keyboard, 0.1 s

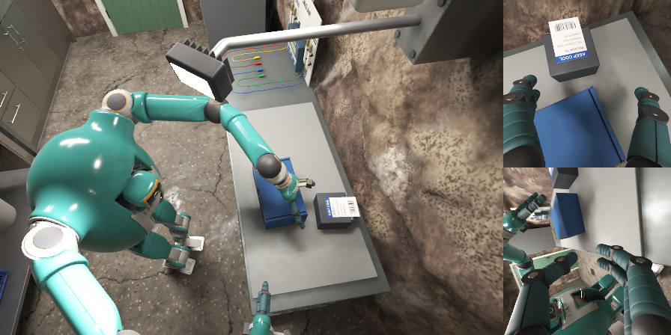R 10 866 83, 11 51 86, -7 86 -50, 28, tips 0 -23 145, 12 22 147, -12 22 147. L 159 851 358, 56 82 -16, -27 -1 -96, 126, tips 0 80 142, 12 -79 144, -12 -79 144. Base. Camera 1005, -3 86 51, 100 3 0

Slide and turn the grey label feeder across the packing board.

B 8 -15 1.2
